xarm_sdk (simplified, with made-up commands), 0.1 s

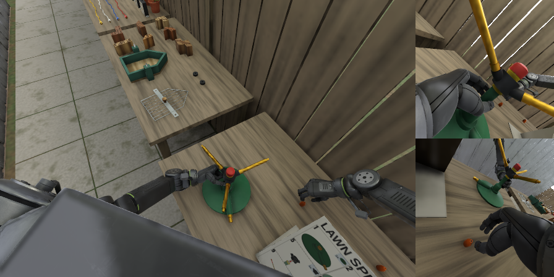R 433 -261 69, -2 0 -100, -7 100 0, 24, tips 13 21 104, 20 58 105, 6 58 105, -8 34 55, -18 33 50. L 390 38 99, -19 -98 -4, -98 20 -1, 16, tips 13 -25 104, 21 -53 105, 5 -53 105, -9 -36 47, -18 -35 43. Base. Camera 121 22 769, 52 19 -83, 33 -94 0
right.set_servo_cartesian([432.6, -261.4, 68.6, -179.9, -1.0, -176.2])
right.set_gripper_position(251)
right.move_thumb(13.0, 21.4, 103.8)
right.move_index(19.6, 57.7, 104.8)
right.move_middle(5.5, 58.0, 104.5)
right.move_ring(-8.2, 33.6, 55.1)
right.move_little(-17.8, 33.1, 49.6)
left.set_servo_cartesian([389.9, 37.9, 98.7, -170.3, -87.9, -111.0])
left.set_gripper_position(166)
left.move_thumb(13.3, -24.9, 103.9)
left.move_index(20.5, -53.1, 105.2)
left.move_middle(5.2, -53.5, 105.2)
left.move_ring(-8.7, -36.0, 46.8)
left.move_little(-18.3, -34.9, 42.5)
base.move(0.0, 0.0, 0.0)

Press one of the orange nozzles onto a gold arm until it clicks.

right.set_servo_cartesian([431.0, -264.1, 68.5, -180.0, -0.1, -173.6])
right.set_gripper_position(300)
right.move_thumb(13.1, 18.7, 104.5)
right.move_index(19.6, 59.7, 105.2)
right.move_middle(5.5, 59.9, 105.0)
right.move_ring(-8.2, 33.2, 55.2)
right.move_little(-17.8, 32.9, 50.4)
left.set_servo_cartesian([389.6, 38.6, 98.9, -169.5, -87.9, -111.6])
left.set_gripper_position(5)
left.move_thumb(15.8, -43.0, 97.9)
left.move_index(18.7, -42.2, 101.3)
left.move_middle(4.9, -42.9, 100.5)
left.move_ring(-8.8, -36.3, 46.4)
left.move_little(-18.0, -34.9, 42.5)
